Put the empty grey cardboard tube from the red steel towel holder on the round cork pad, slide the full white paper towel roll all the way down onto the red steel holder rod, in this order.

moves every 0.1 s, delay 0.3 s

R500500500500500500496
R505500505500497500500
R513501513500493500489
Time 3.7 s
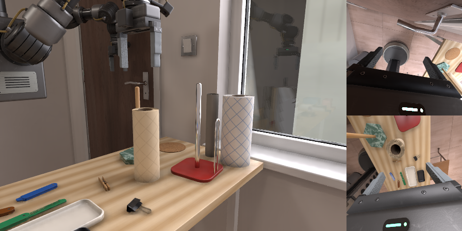C511 R484498388500600500574500433110e454407442 L431500549500600500574500433110e369430553

R522501522500487500500
R529502530500483500494
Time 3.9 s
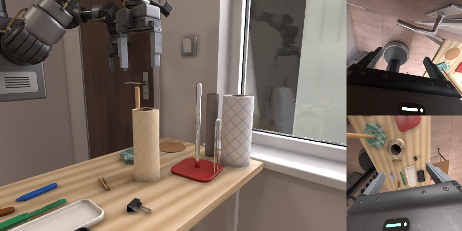C511 R484498389500600500575500434106e454407443 L431500549500600500574500433110e369431553

R533503534500481500500
R535503535500480499494
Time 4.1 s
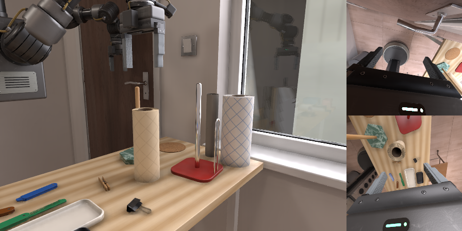C511 R488498393500600500580500440099e454408445 L431500549500600500574500433110e369431553

R535504535500480499500
R535505536500480499496
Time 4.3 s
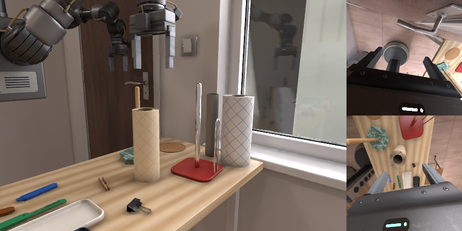C511 R495499400499600500587501451093e456410448 L431500549500600500574500433110e369431553

R534508535500480500500
R535510535501480500497
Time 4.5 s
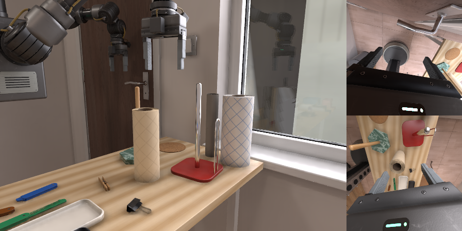C511 R502499407500600500593500464087e457412450 L431500549500600500574500433110e369431553

R535514535501480500500
R535516535501480499500
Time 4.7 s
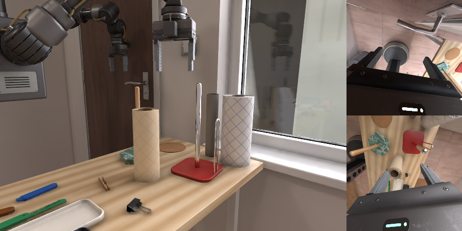C511 R509501414500600499597500477083e459415452 L431500549500600500574500433110e369431553

R534518535500480499500
R535520534500480499496
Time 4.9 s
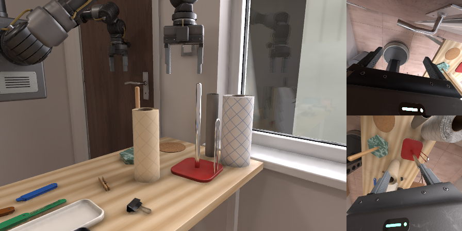C511 R516503421499600500600501491080e462418453 L431500549500600500574500433110e369431553

R535521534500480499500
R534521533501481500500
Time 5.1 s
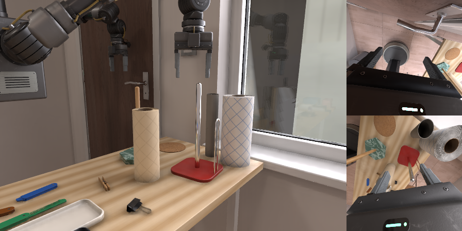C511 R523507428499600500600501505080e465422453 L432500549500600500574500433110e369431553

R529518528501484500500
R522513521501488499500
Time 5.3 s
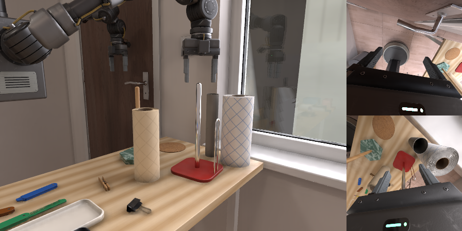C511 R530511435500600499598500519076e469428453 L431500549500600500574500433110e369431553

R513508513500492499500
hold
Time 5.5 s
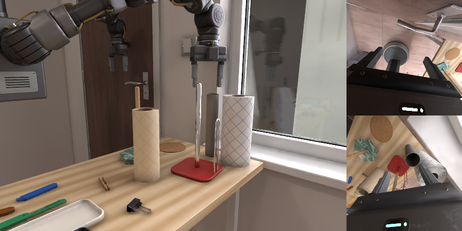C511 R536515441499600500595501530076e473433451 L432500549500600500574500433110e369431553

hold
hold
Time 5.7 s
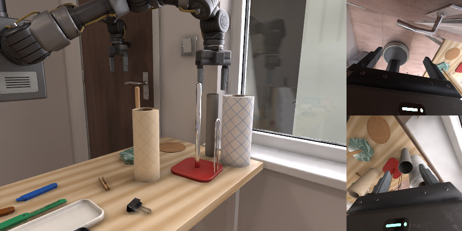C511 R539517444500600500593501536076e475436451 L432500549500600500574500433110e369431553

hold
R500509500500500500497
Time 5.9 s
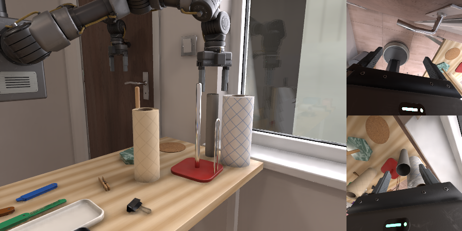C511 R539517444500600499593500537076e475436451 L431500549500600500574500433110e369431553

R500518500
R500525499
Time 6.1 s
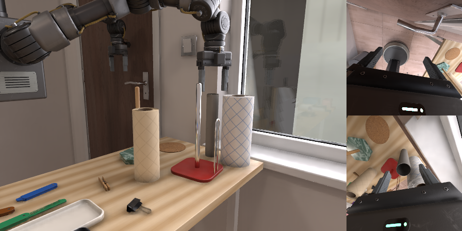C511 R539517444500600500593500537076e475436451 L431500549500600500574500433110e369431553

R500526499501500499497
R500526499
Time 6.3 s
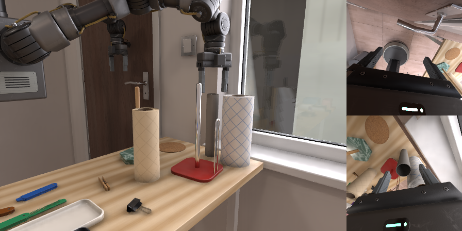C511 R539520444500600500593500537073e476438452 L431500549500600500574500433110e369431553

R500525499500500500497
R499523499500500500500
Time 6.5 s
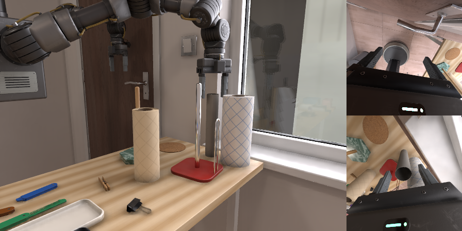C511 R539526444500600500593500537070e476441453 L432500549500600500574500433110e369431553

R500519499500500500497
R500511500
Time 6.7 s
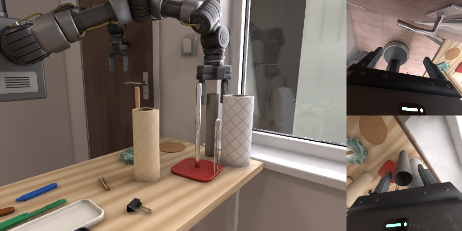C511 R539531444500600500593500537067e477444454 L431500549500600500574500433110e369431553

hold
hold
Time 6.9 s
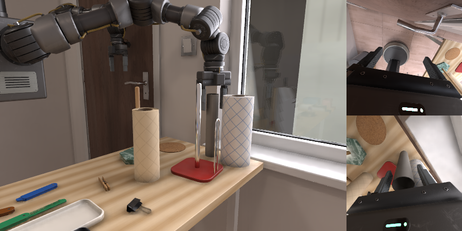C511 R539535444500600500593500537064e478446454 L432500549500600500574500433110e369431553

R499499500500500500497
hold
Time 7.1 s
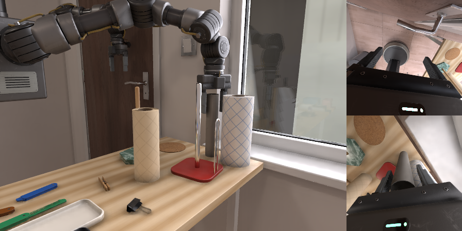C511 R539536443500600500593500537064e479447455 L432500549500600500574500433110e369431553

R500499500500500500497
hold
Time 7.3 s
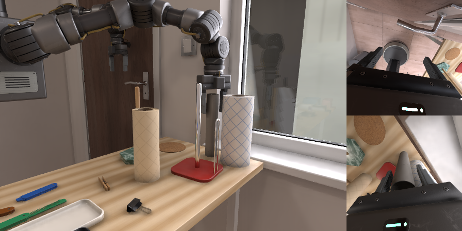C511 R539536443500600500593500537061e479447455 L431500549500600500574500433110e369431553

R500500500500500500497
hold
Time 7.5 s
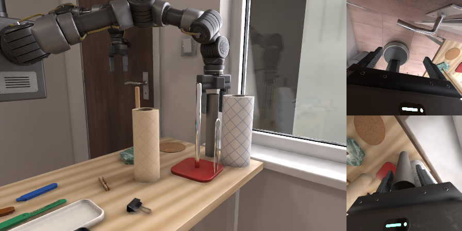C511 R539536443500600500593500537058e479447455 L431500549500600500574500433110e369431553

R499500500500500500497
hold
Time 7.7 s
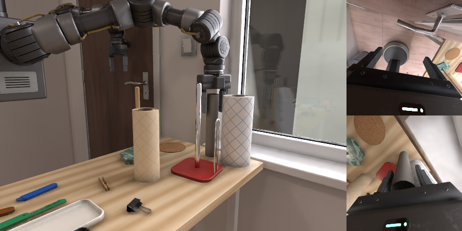C511 R539536443500600500593500537055e479447454 L431500549500600500574500433110e369431553

R500499500500500500497
hold
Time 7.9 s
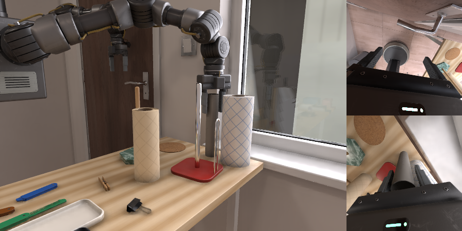C511 R539536443500600500593500537052e479447454 L431500549500600500574500433110e369431553

R500500500500500500497
hold
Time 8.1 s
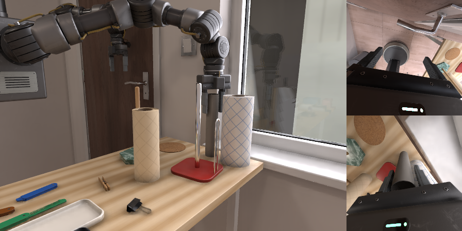C511 R539536443500600500593500537049e479447455 L431500549500600500574500433110e369431553

R499500500500500500497
hold
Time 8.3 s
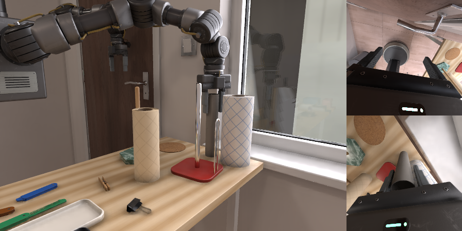C511 R539536443500600500593500537046e479447454 L431500549500600500574500433110e369431553

R500499500500500500497
hold
